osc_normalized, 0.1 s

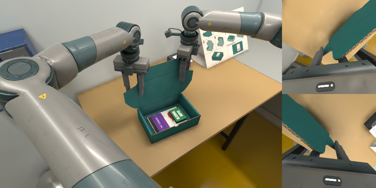R 660 -70 192, -2 0 -100, 65 -76 -1, 49. L 649 178 191, -2 0 -100, -59 -81 1, 49. Base. Camera 143 303 692, 68 -20 -71, -34 -94 -6

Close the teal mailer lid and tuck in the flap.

[-0.008, -0.002, -0.005, -0.002, 0.016, -0.084, 0.35, -0.004, -0.002, -0.005, 0.002, 0.000, 0.077, 0.35, 0.000, 0.000, 0.000]
